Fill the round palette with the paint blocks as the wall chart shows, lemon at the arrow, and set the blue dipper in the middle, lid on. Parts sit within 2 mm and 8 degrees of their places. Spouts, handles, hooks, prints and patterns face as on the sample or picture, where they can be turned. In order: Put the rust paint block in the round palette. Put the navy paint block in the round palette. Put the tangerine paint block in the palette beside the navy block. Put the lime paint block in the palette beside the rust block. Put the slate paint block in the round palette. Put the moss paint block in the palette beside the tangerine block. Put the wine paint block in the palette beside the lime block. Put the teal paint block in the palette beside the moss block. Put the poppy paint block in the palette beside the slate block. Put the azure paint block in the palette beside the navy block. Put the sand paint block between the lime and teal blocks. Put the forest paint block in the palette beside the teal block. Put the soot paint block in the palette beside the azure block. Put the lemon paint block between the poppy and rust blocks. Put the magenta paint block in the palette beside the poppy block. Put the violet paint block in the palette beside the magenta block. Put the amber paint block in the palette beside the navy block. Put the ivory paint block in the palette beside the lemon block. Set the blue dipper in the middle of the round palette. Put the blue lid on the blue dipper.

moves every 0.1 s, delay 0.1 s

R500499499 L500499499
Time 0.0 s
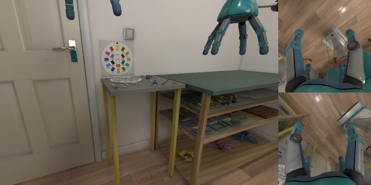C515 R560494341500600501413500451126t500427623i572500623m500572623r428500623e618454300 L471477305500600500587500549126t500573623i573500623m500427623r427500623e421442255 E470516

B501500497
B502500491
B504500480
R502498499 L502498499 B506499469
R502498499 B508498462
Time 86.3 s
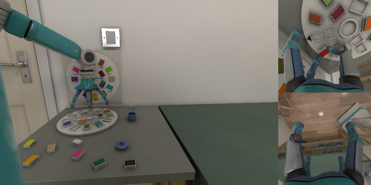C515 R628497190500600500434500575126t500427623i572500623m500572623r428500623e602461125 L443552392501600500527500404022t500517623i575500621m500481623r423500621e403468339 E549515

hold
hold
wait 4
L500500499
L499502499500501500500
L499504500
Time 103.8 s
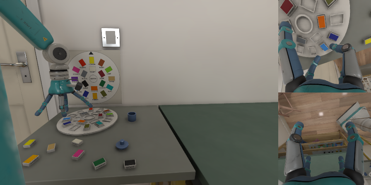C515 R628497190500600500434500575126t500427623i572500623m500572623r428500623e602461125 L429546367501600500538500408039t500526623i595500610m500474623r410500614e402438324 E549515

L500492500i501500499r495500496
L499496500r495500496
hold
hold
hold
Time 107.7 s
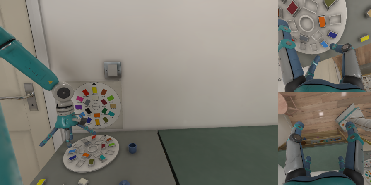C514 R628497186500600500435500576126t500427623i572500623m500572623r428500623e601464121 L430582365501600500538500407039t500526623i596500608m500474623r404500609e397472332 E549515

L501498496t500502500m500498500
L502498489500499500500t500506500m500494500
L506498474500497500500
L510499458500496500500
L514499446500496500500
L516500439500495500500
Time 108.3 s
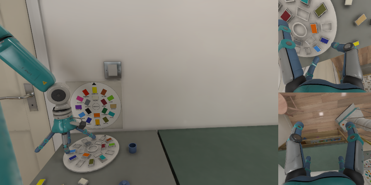C514 R628497186500600500435500576126t500427623i572500623m500572623r428500623e601464121 L434581347501600500542500409050t500532623i596500608m500468623r404500609e396468331 E549515

L515505444500495500500
L513512453500496500500
L508517469
L504519484500498500500
L501515493
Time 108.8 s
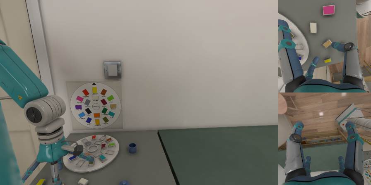C514 R628497186500600500435500576126t500427623i572500623m500572623r428500623e601464122 L440588326501600500548500412051t500532623i596500608m500468623r404500609e394478331 E549515

L500508498
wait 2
L500499500
hold
Lt500496500m500504500
L500500500500501500500m500505500
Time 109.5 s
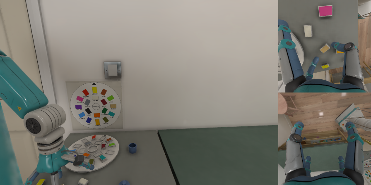C514 R628497186500600500435500576126t500427623i572500623m500572623r428500623e601464121 L440591325501600500548499412050t500531623i596500608m500469623r404500609e394481330 E549515

L499501500500502500500t500496500
L499504500500502500500t500500501m500501500
L499507499500502500500t500496499i498500502m500506498r501500500
L500508499t500497500i500500501m500502500r499500499
L499508500t500497499m500504499r500500499
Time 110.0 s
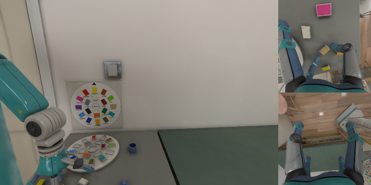C514 R628497186500600500435500576126t500427623i572500623m500572623r428500623e601464121 L440594325501600500545499411038t500526623i596500609m500475622r406500610e394484330 E549515

L500505500t500499501m500499501r498500498
L500502500t500498499m500504499
Lt500501501i501500499m500499501r497500497
hold
Li502500498m500497501
Lm500497501
Lt500497501m500502501
Lt500496501m500504501
L499499501t500495500
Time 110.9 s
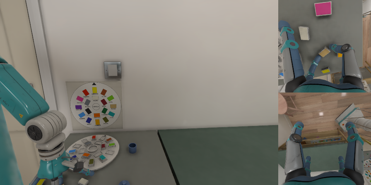C514 R628497186500600500435500576126t500427623i572500623m500572623r428500623e601464122 L440595325501600500545499411034t500524624i595500610m500476623r407500611e394486330 E549515

L499499501t500494500m500506500
Lt500494500m500506500
Lt500495500m500506500
Lt500498499i501500499m500504499r497500497
L500497499t500495497m500509496r498500498
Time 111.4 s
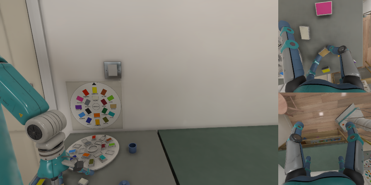C514 R628497186500600500435500576126t500427623i572500623m500572623r428500623e601464121 L440595326501600500545500411024t500518624i595500610m500480624r407500611e394485330 E549515

L500493499t500491495i497500502m500514493r501500501
L500485501t500490495i495500504m500514493r504500503
L502479502500498499500t500489495i494500505m500515493r505500504
L508480511500493500500i496500503m500514493r505500504
L516485522500487500500i497500502r505500504
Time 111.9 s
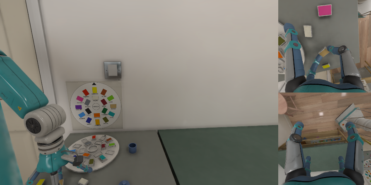C514 R628497186500600500435500576126t500427623i572500623m500572623r428500623e601464121 L441589326501600500548499412022t500517623i588500616m500482623r411500615e394479331 E549515

L527492536500479500500r503500502
L535497546500472500500
L539499551500468500500i498500501r501500501
L539499552500468500500i497500502r502500501
L536501548500471500500
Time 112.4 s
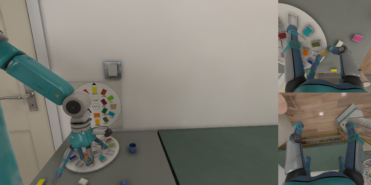C514 R628497186500600500435500576126t500427623i572500623m500572623r428500623e601464121 L460586352501600500586499449022t500517623i584500618m500482623r415500618e403490336 E549515

L531503541501475500500i497500502
L521506527501483500500i499500501r502500501
L510507513501492500500r503500502
L503505505501497500500
L500502501i502500499
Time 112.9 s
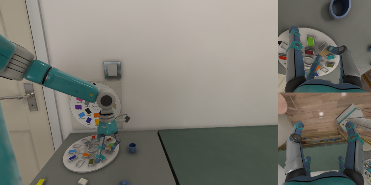C514 R628497186500600500435500576126t500427623i572500623m500572623r428500623e601464121 L470589365500600500597500474022t500517623i583500619m500482623r419500620e412501339 E549515

hold
Lr499500499
hold
hold
Lr502500501
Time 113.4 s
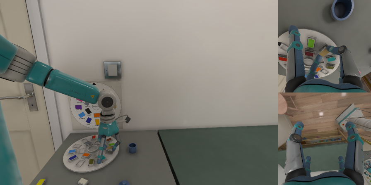C514 R628497186500600500435500576126t500427623i572500623m500572623r428500623e601464121 L470590365500600501597500474022t500517623i584500619m500482623r421500621e412501339 E549515

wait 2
L499499499
L499500499
L499502499500500499500
L499504499
L500504499
L500504500
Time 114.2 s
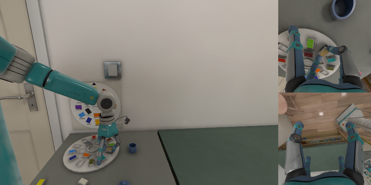C514 R628497186500600500435500576126t500427623i572500623m500572623r428500623e601464121 L470592365501600500597499474022t500517623i584500619m500482623r421500621e412502338 E549515

L500503500
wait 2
Lt500493497m500511495
L499498500t500498499m500504499
Lt500501500i501500500m500499500
L500499500t500502500m500498500
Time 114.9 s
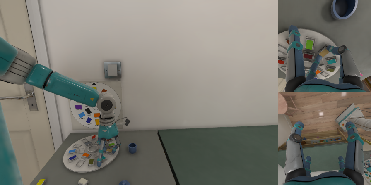C514 R628497186500600500435500576126t500427623i572500623m500572623r428500623e601464121 L470592365501600501597499474025t500519623i584500618m500480624r421500621e412502338 E549515

L500500499t500503500m500497500
Lt500504500m500496500
L500497500t500512500i506500496m500489500r492500495
L500493500i509500493m500489500r489500493
L500487500i508500494r489500493
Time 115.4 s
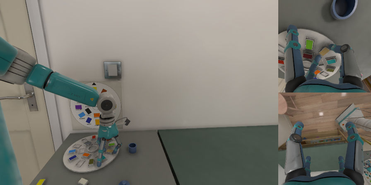C514 R628497186500600500435500576126t500427623i572500623m500572623r428500623e601464121 L470592365501600501597499474043t500529624i588500615m500472624r416500618e412502338 E549515

L500483498500499500500r490500493
L501485491500496500500i504500497r492500494
L502491481500491500500
L504496466499484500500r497500497
L506498453499477500500i503500497r498500498
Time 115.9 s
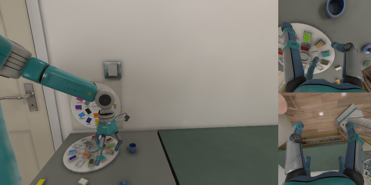C514 R628497186500600500435500576126t500427623i572500623m500572623r428500623e601464121 L471586354501600500600499492051t500532623i593500611m500468624r406500610e409498338 E549515

L508499443500472500500i503500497
L509499439500470500500i503500497r497500497e498512495
L509499438500470500500i502500498e500519493
L509500441500470500500
L508504448500474500500
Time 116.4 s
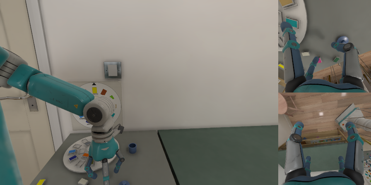C514 R628497186500600500435500576126t500427623i572500623m500572623r428500623e601464121 L476586324501600500592499540051t500532623i592500612m500468624r406500611e407507334 E549515

L506507459500479500500i502500498
L503508474499487500500i502500498
L501509487499494500500i502500498
L500507496500497500500
L500503499
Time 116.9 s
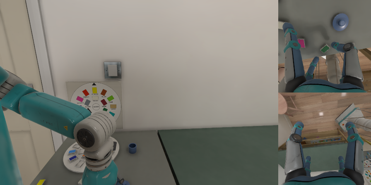C514 R628498186500600500435500576126t500427623i572500623m500572623r428500623e601464121 L477591312501600500580499559051t500532623i590500614m500468624r406500610e409518329 E549515

Li504500497
hold
hold
L500500500t500494500i505500496m500506500r498500498
L500501499
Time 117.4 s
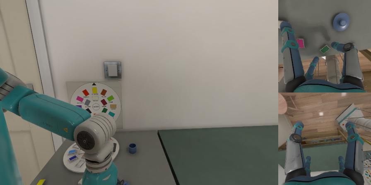C514 R628498186500600500435500576126t500427623i572500623m500572623r428500623e601464121 L477591312501600500580499559049t500531623i594500611m500468624r406500611e409518329 E549515

L500504498m500506500
L500507498t500496499i501500499m500507498r498500498
L500508499t500499500i502500498m500502500
L500507500
L500505500t500501500m500499500r498500498
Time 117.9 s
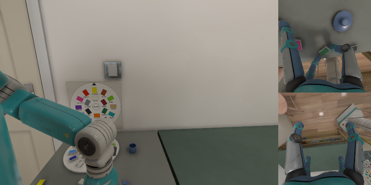C514 R628498186500600500435500576126t500427623i572500623m500572623r428500623e601464121 L478595311501600500580499559037t500525623i595500610m500475623r407500612e409520328 E549515

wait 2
Lr498500498
Lr496500496
Lm500499501
Lt500497501m500503501
Lt500496500m500504500
L500499500t500495500
L499499500500499500500t500494500m500505500
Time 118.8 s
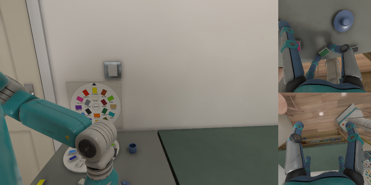C514 R628498186500600500435500576126t500427623i572500623m500572623r428500623e601464121 L478596311501600500580499559030t500521623i595500610m500478623r408500612e410521328 E549515

Lt500495500m500505500
Lt500495500
Lt500495500m500505500
L500497500t500497498i501500499m500505498r496500497
L500494500t500494496i499500501m500510495r498500498
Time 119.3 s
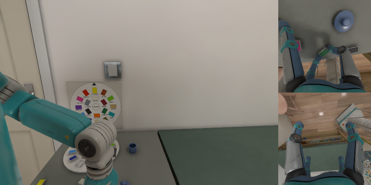C514 R628498186500600500435500576126t500427623i572500623m500572623r428500623e601464121 L478595311501600500580499560024t500517624i595500610m500480624r407500612e409521328 E549515

L500487500t500491495i496500503m500515493r502500501
L499480501i494500505m500513494r506500504
L497480508i494500505
L493483518500499500500i495500504r505500504
L487490532501497501500i495500503r506500504
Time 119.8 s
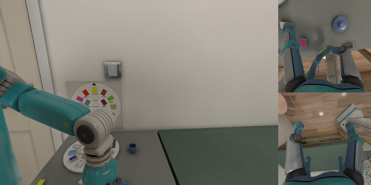C514 R628498186500600500435500576126t500427623i572500623m500572623r428500623e601464121 L475586317501600500579499561022t500517623i588500616m500481623r412500615e407514331 E549515

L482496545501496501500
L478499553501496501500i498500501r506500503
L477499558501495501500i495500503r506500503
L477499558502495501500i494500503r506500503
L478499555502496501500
